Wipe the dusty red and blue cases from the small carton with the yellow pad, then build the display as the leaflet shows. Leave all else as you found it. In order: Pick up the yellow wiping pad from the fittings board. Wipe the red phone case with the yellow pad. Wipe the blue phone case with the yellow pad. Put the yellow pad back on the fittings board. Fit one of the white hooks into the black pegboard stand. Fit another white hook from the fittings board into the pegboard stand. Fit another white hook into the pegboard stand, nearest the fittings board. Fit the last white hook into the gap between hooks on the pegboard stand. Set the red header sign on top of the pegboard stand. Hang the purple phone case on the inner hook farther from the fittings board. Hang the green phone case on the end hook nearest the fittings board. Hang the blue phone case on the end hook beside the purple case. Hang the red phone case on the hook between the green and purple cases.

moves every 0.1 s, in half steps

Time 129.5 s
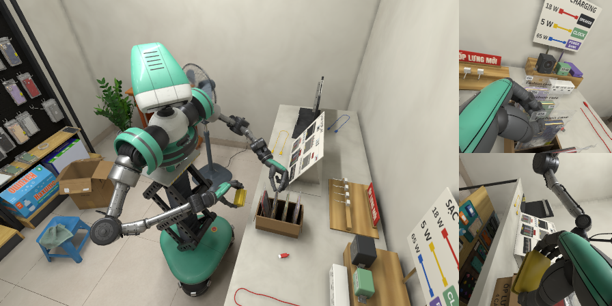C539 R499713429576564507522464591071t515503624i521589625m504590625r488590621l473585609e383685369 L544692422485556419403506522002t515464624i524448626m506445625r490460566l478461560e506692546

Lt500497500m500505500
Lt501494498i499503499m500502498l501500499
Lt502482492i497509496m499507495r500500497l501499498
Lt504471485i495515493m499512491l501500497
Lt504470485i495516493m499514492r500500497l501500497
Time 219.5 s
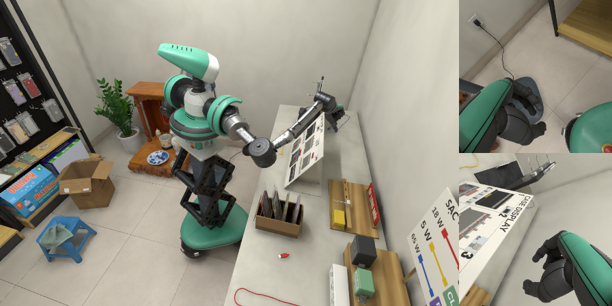C539 R618658484547587486530498595020t515522625i515571625m506543574r490540566l479539560e525649429 L447818621500595467443473422017t515469624i524438625m506438625r490460566l479461560e383697617

R511544402e464522484
R512554409
R514564417
R515572425500498500500
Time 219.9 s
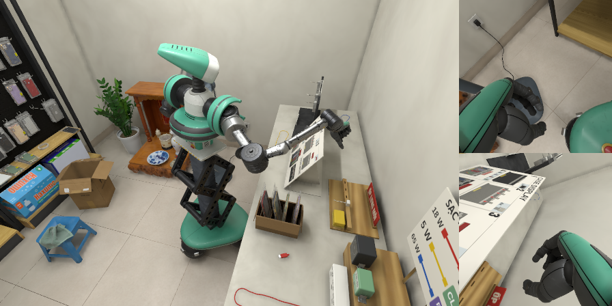C539 R620668467547587486530499595020t515522625i515571625m506543574r490540566l479539560e518653426 L447818621499595467443473422017t515469624i524438625m506438625r490460566l479461560e383697617

R516582434
R519588440498498500500
R519590444e500518502
R518590446e505524505
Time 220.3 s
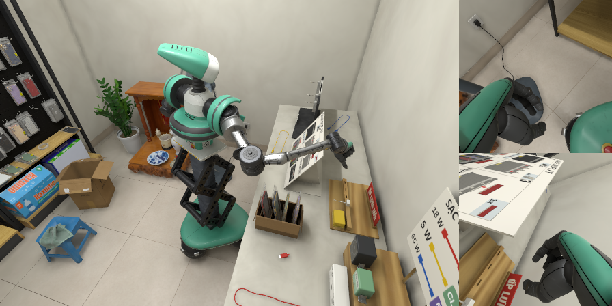C539 R624687452548587487528499596020t515522625i515571625m506543574r490540566l479539560e516656426 L447818621500595467443473422017t515469624i524438625m506438625r490460566l479461560e383697617

R518590446
R518590446
R518592446498498500500
R518590446
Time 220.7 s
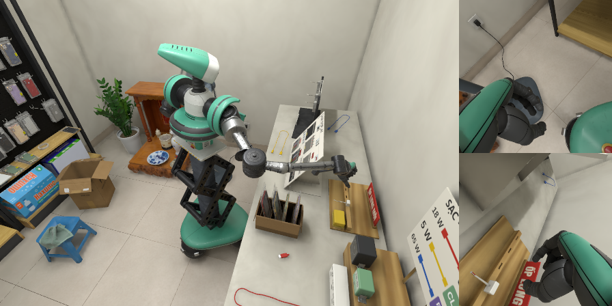C539 R628707440548587487528500596020t515522625i515571625m506543574r490540566l479539560e519660428 L447818621499595467443473422017t515469624i524438625m506438625r490460566l479461560e383697617

R518588446
R514570458
R507534479
hold
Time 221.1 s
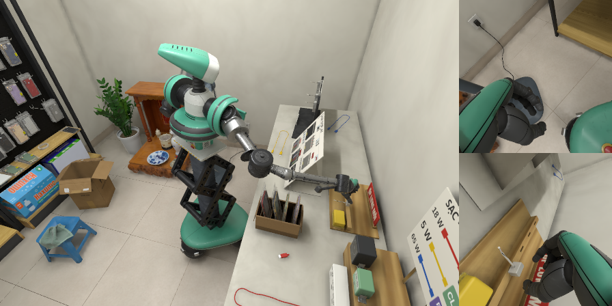C539 R631721432548587487527500596020t515522625i515571625m506543574r490540566l479539560e525664431 L447818621499595467443473422017t515469624i524438625m506438625r490460566l479461560e383697617

hold
hold
hold
R498518502
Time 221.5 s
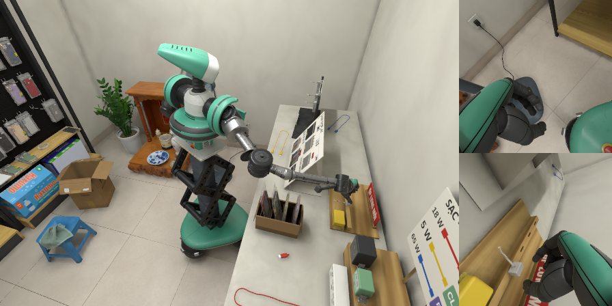C539 R631721432548587486527500596020t515522625i515571625m506543574r490540566l479539560e525664431 L447818621500595467443473422017t515469624i524438625m506438625r490460566l479461560e383697617

R496536501
R496542501
R498536500
R500520500
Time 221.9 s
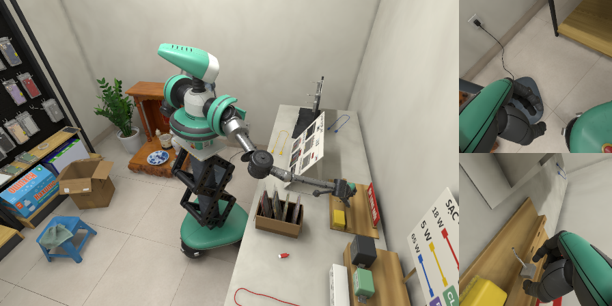C539 R630728432548587486528500596020t515522625i515571625m506543574r490540566l479539560e525666432 L447818621499595467443473422017t515469624i524438625m506438625r490460566l479461560e383697617

R500506500
hold
Rt500504500i499498500
Rt500506500i499495500
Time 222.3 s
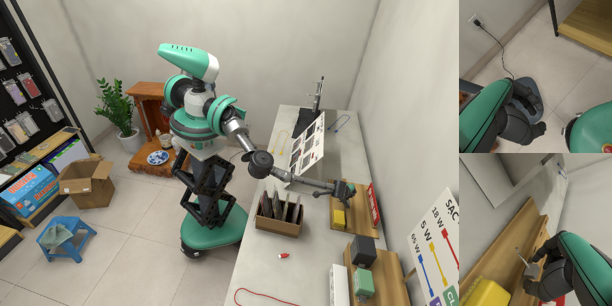C539 R630730432548587486528500596017t515524625i515570625m507543574r490540566l479539560e525666432 L447818621499595467443473422017t515469624i524438625m506438625r490460566l479461560e383697617

Ri500495500
Rt500502500i500497500
Rt501507498i501493498m500500499r500500499l500500499
Rt500502500i500497500m500501500r499500500l501500500
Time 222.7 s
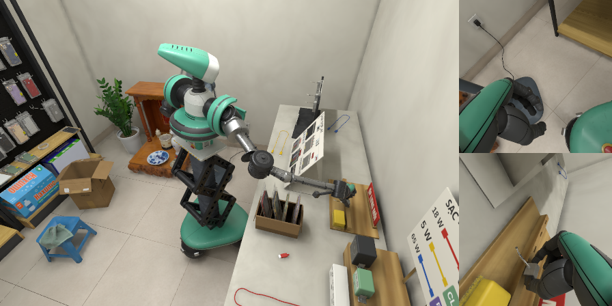C539 R630730432548587486528500596010t515529624i515565625m507543574r490540566l479539559e525666432 L447818621499595467443473422017t515469624i524438625m506438625r490460566l479461560e383697617

Rt501505499i501495499
Rt501511497i502489497m500500498r500500498l500501498
Rt501515495i502485495m500500497r500500497l500500497
Rt501512496i501488496m500500497l501500497
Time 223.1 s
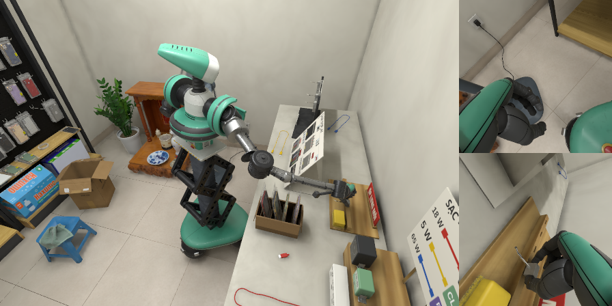C539 R630730432548587486528500596009t515530624i516564625m507544572r490540564l479540558e525666432 L447818621499595467443473422017t515469624i524438625m506438625r490460566l479461560e383697617

Ri501488497m500500497r500500497l501501498
Rt501511497i502489497m500500497r500500497l501501498
Rm500500497l500500498
R500492502t501510498i502489497m500500497r500500497l500500498
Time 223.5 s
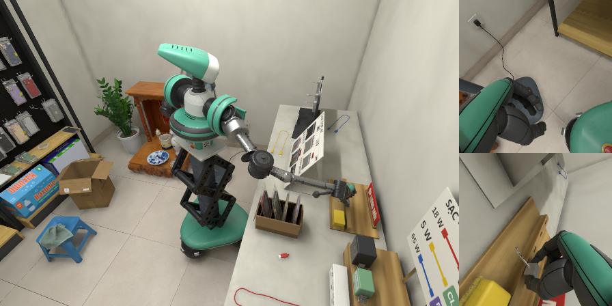C539 R630729432548587486528500596009t515530624i516564625m507544568r490540560l479540555e525666432 L447818621499595467443473422017t515469624i524438625m506438625r490460566l479461560e383697617

R502458502i501490497m500500497l500500498
R501420506m500500497r500501497l500501498
R503400521t501509498i501491498m500500497l500501498
R507398533t501508498i501492498
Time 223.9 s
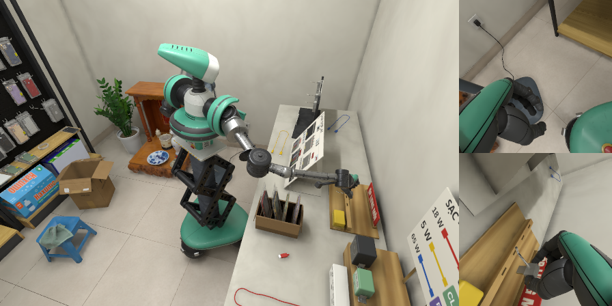C539 R631716434548587486527500596009t515530624i515564625m507544564r490541557l478541552e523662430 L447818621499595467443473422017t515469624i524438625m506438625r490460566l479461560e383697617

R512402544i501493498m500501498r500501499l500501499
R515408551t500506498i501494498m500501500r500502499
R517414559t500506499r500502500
R518422569i501494499m500500502r500501501l501499501
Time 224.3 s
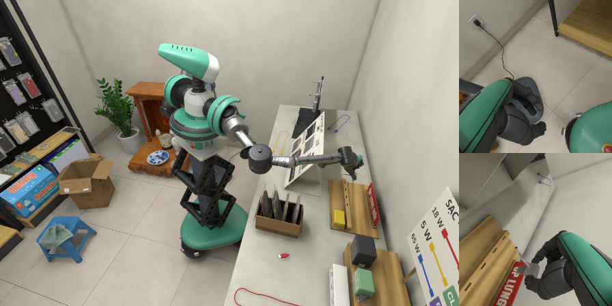C539 R634694446548587486527500596010t515529624i515564625m507545564r490543557l478542551e524656429 L447818621499595467443473422017t515469624i524438625m506438625r490460566l479461560e383697617

R519430578500500498500t501509498i502491498m500500501
R522438584t501510497r499500500
R523446588t501508498i501492498m500500499r499500499l500501499
R523450590t500506498i500493498
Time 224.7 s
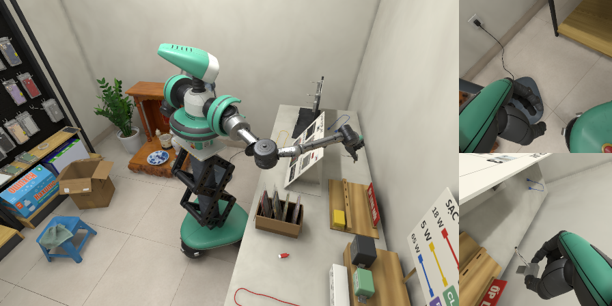C539 R639682464548586486527500596010t515530624i516564625m507545564r490543557l478541552e530652432 L447818621499595467443473422017t515469624i524438625m506438625r490460566l479461560e383697617

R522450592
R521452586i501494498
R514470555t501507499m500500501r500500501l501499501
Rt501508498i501492498
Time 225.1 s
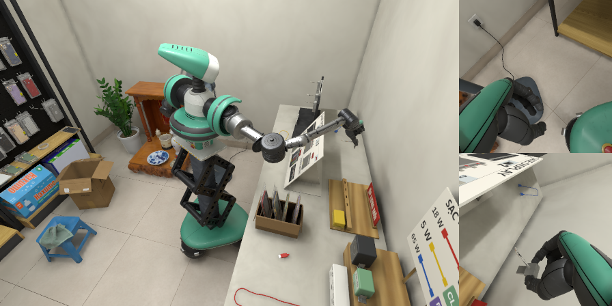C539 R642674478548587486527500596010t515529624i516564625m507545564r490542557l478541552e538649437 L447818621499594467443473422017t515469624i524438625m506438625r490460566l479461560e383697617

R500498500t501511497i501489497m499500500r500500499
Rt501512497l500501499
Rt502511497m500500499r500501499 B501500501
Rt501510497 B504501510
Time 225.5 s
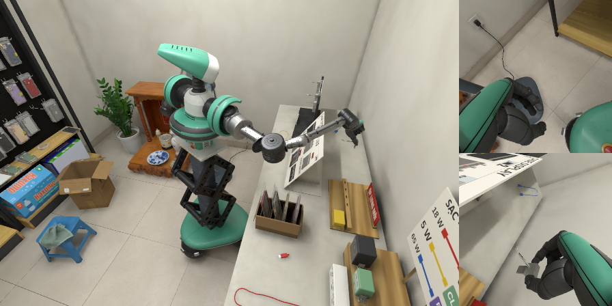C539 R642674478548586486527500596009t515530624i515564625m506545564r490543556l478542551e538649437 L447818621500595467443473422017t515469624i524438625m506438625r490460566l479461560e383697617

B511502527
B518503546
B523504558
B525505563
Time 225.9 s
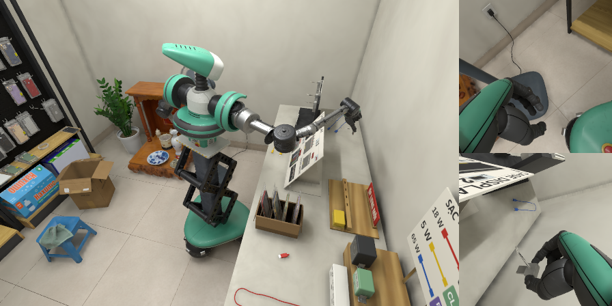C539 R653674512550586494513500599009t515530624i515564625m507545563r490543556l478542551e552649453 L439818626504595468455473415017t515469624i524438625m506438625r490460566l479461560e378697614

B524504560
B519503550
B513502534
B506502516
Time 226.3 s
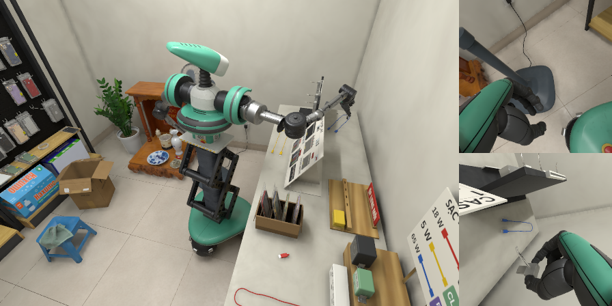C539 R658674545550586499501500600009t515530624i515564625m507545563r490543556l478542551e567649475 L431818630508594468466473410017t515469624i524438625m506438625r490460566l479461560e371697609

R497498492
hold
hold
hold
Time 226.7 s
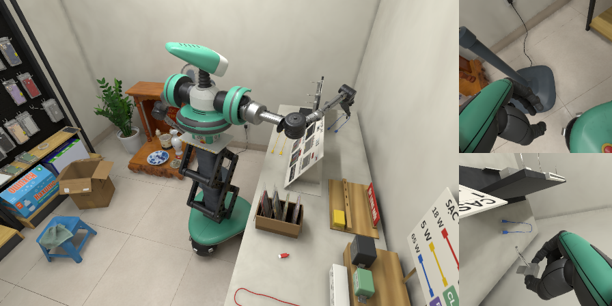C539 R657674544550586500501500600009t515530624i515564625m507545563r490543556l478542551e568649476 L431818629508595469466473410017t515469624i524438625m506438625r490460566l479461560e371697609

hold
hold
hold
hold
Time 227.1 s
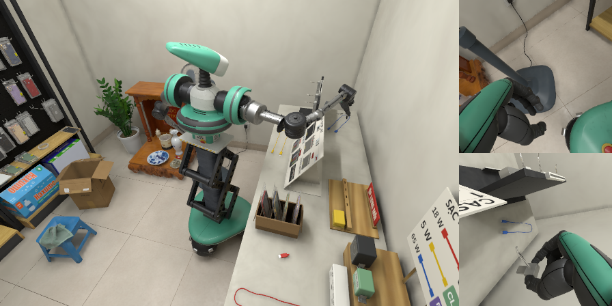C539 R657674544550586500501500600009t515530624i515564625m507545563r490543556l478542551e568649476 L431818630508595468466473410017t515469624i524438625m506438625r490460566l479461560e371697609

hold
hold
R481476533500504500500
R461452564500508500500
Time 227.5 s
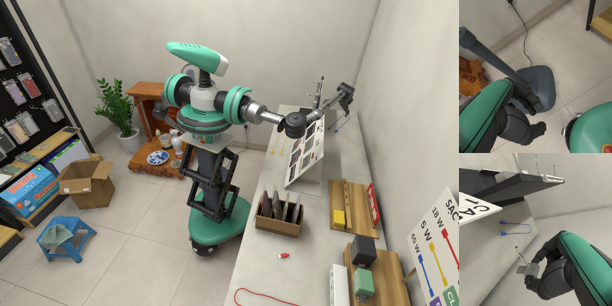C539 R655671548550586499502500600009t515530624i515564625m507545563r490543556l478542551e568649477 L431818629508595468466473410017t515469624i524438625m506438625r490460566l479461560e371697609

R450440583500510500500
R452444584500510500500
R456452590500510500500
R460460594500510500500
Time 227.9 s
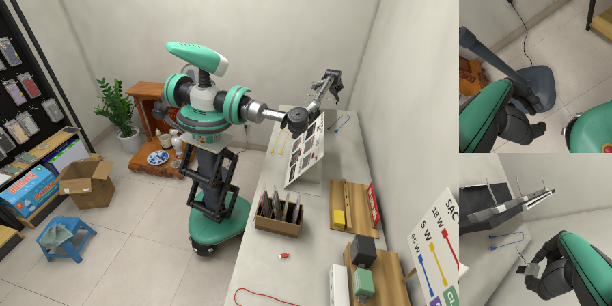C539 R646661564550586496509500600009t515530624i515564625m507545563r490543556l478542551e572646482 L431818630508595468466473410017t515469624i524438625m506438625r490460566l479461560e371697609

R465468598500510500500
R468476602500510500500
R472482606501510498500
R474488607501510498500
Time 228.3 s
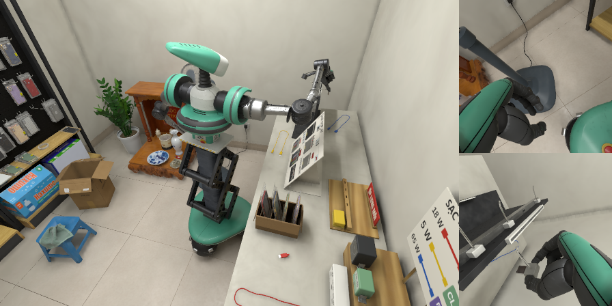C539 R640655585550586492516500599009t515530624i515564625m507545563r490543556l478542551e578643496 L431818630508595468466473410017t515469624i524438625m506438625r490460566l479461560e371697609

R477490606501508498500e522480584
R477490606500508500500e516476586
R477492606500510500500e511474593
R479498607501510498500
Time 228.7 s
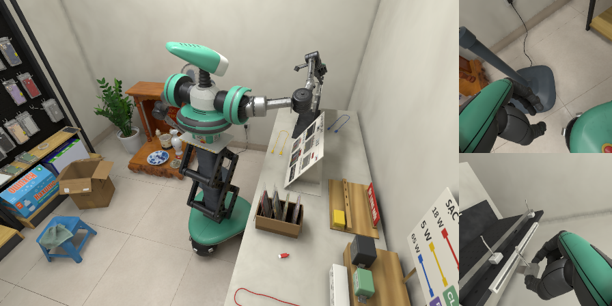C539 R635654607549587488523500597009t515530624i515564625m507545563r490543556l478542551e582638514 L431818630508595468466473410017t515469624i524438625m506438625r490460566l479461560e371697609

R487508608501510498500
R495520605501510498500
R507540597501510498500
R518554587501508498500
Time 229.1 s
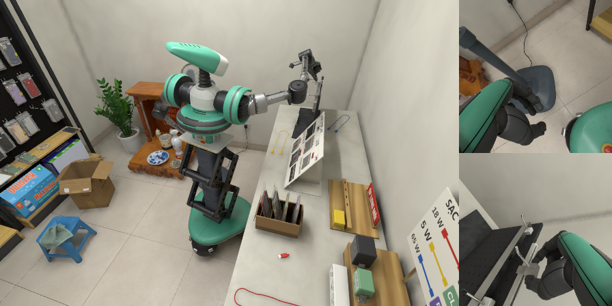C539 R634659631548586484531500595009t515530624i515564625m507545563r490543556l478542551e581636535 L431818630508595468466473410017t515469624i524438625m506438625r490460566l479461560e371697609

R532562560501506498500
R537558534501504498500
R527542512
R513520501
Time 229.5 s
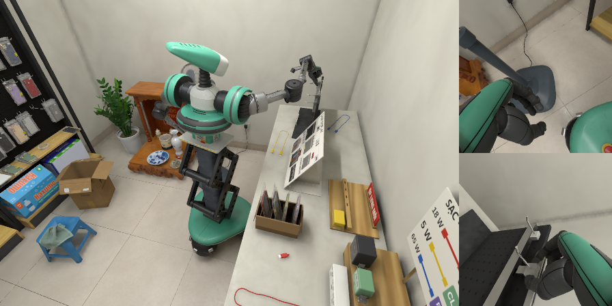C539 R640670638548586483534500594009t515530624i515564625m507545563r490543556l478542551e578640547 L431818630508595468466473410017t515469624i524438625m506438625r490460566l479461560e371697609

R503506497
hold
Rt500510498r500500499
hold
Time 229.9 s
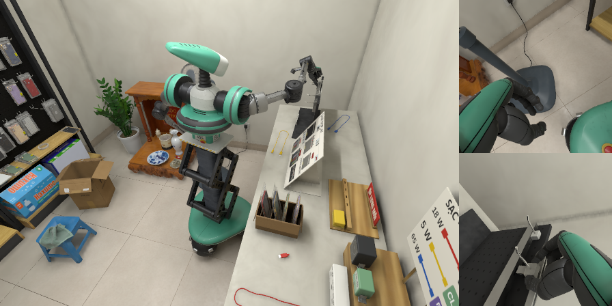C539 R640670638548586483533500594009t515530624i515564625m507545563r490543556l478542551e578640546 L431818630508595468466473410017t515469624i524438625m506438625r490460566l479461560e371697609

hold
Rt501509498i502490498
R499498497i501491498
Rt500508498i501492498
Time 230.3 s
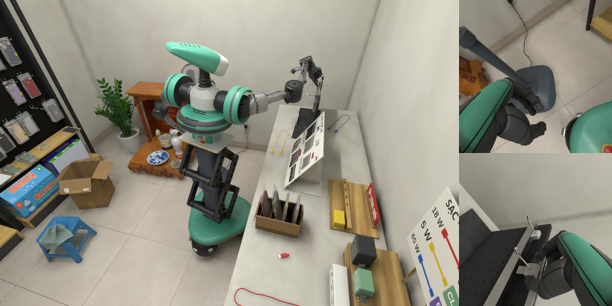C539 R640670638548586483533500594010t515530624i515564625m507545563r490543556l478542551e578640546 L431818630508595468466473410017t515469624i524438625m506438625r490460566l479461560e371697609

R501498498t500506498i501493498
Rt500504499i501495499m500500501r500499501l501499501
Ri501496499m500500502r500499502l501499502
Rm500500503r500499503
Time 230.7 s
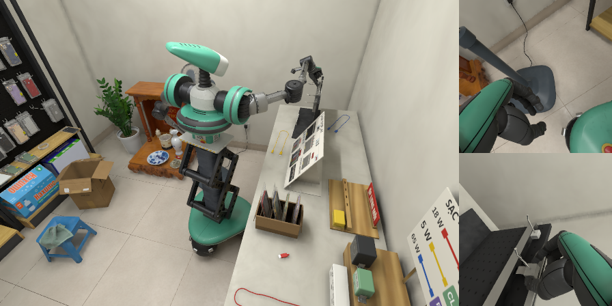C539 R640670638548586483533500594010t514529624i516564625m507545564r490542557l479541552e578640546 L431818630508595468466473410017t515469624i524438625m506438625r490460566l479461560e371697609

R505502498503502503500l500499502
R513504495506502507500t501505499i500495499
R515506496507500510500t501506499i500494499
R510508498e501496503
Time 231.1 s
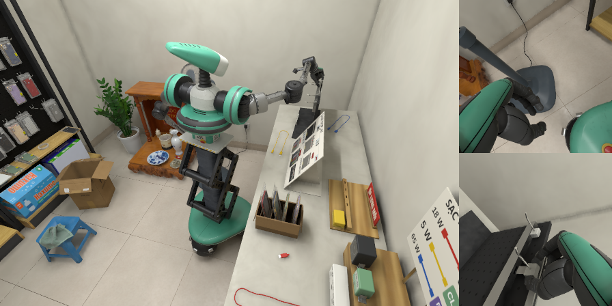C539 R643671637544589486534498594010t515529624i515564626m507545566r490542559l478540554e579641546 L431818630508595468466473410017t515469624i524438625m506438625r490460566l479461560e371697609

R502508501l501501500
R499506502t501504499i501495498
R498510499i501496499m500499501r500500501l501500501
R498510499t500503499i500497499m500499502r500499502
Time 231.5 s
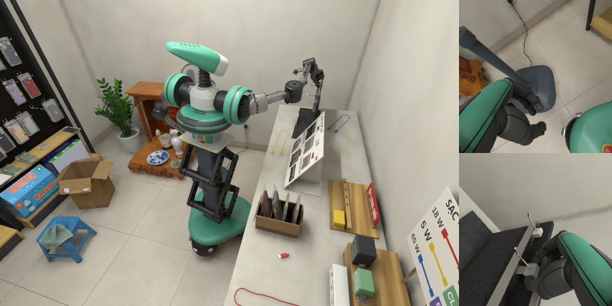C539 R642673637544589486534498594010t515529624i515564625m507544567r490542560l479540554e579641546 L431818630508595468466473410017t515469624i524438625m506438625r490460566l479461560e371697609

R500508500t500505499i500496499m500499503l500499502
Rt501506499i501494499m500500501l500500501
R500500500t501507499m500501499r500500499l500500499
Ri501493498r500501498l500501498
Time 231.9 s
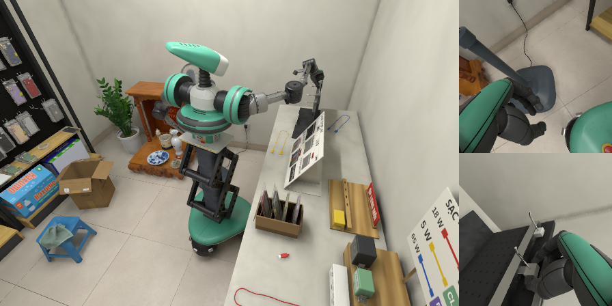C539 R643674637544589486534498594010t515529624i515564626m507544567r490541560l478540555e579641546 L431818630508595468466473410017t515469624i524438625m506438625r490460566l479461560e371697609

Rt500505499i500494498
R500504500t500503499i500496499l501500500
R501512498i500497499m499499501r500499502l501499501
R501518498t501503499m499499502l501499502
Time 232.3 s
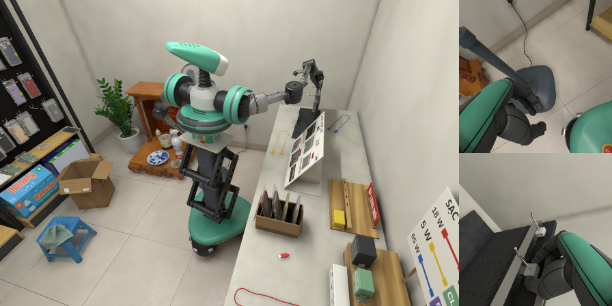C539 R643675637544589486534498594010t515529624i515564625m507544567r490541560l479540554e579642545 L431818630508595468466473410017t515469624i524438625m506438625r490460566l479461560e371697609

R501520498t501504499m500500502
R501516498t501506499i501495499
Rt500509498i501492498m500500499r500501499l500501499
Rt501510498i502490498m500500497r500501497l500501498
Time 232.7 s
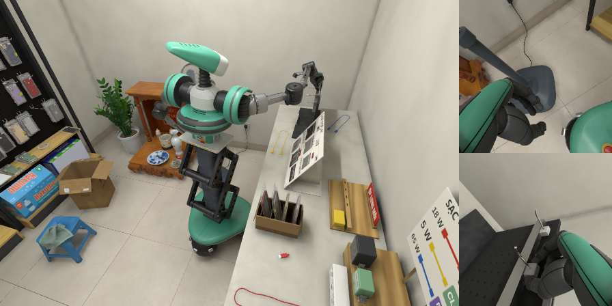C539 R643678637544589486534498594009t515530624i515564625m507544568r490541561l479540555e579643545 L431818630508595468466473410017t515469624i524438625m506438625r490460566l479461560e371697609

Ri501491498
Rt501508498m500500497r500501497l500501498
Rt500504499i500496499m500500499r500500499l500500499
Rt500500499i501500500m500500502r500500502l500500501
Rt500499500i500501500m500500502r500500502
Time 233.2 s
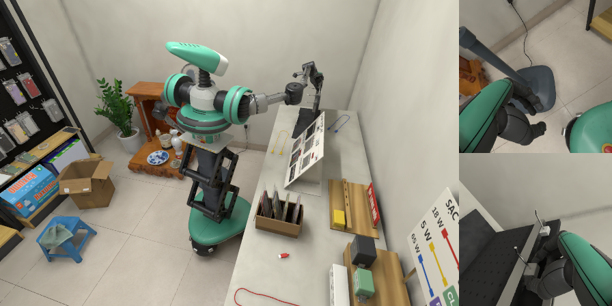C539 R643678637544589486534498594011t515529624i516565626m507544567r490542559l478541554e579643545 L431818630508595468466473410017t515469624i524438625m506438625r490460566l479461560e371697609

Rt500499500i500502500r500500501
Rt500498500i500502500
Rt500497500i500503500
Rt500495500i500504500m500500502r500500502l500499502
Rm500500505r500499504l501498503
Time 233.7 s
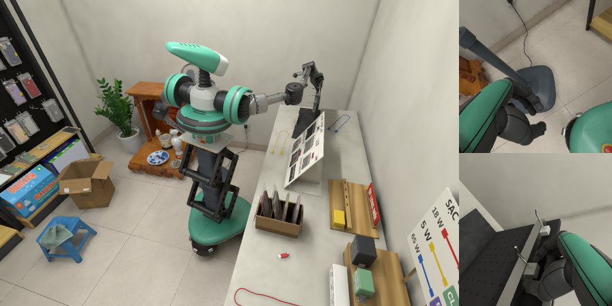C539 R643678637544589486534498594017t515524624i515570626m507544568r490542561l478540555e579643545 L431818630508595468466473410017t515469624i524438625m506438625r490460566l479461560e371697609

Ri500502500m500500505r500499504l501499504
Rm500500504r500498503l501499502
R488486501r500500502l500500502
R472462503m499500502r500500502
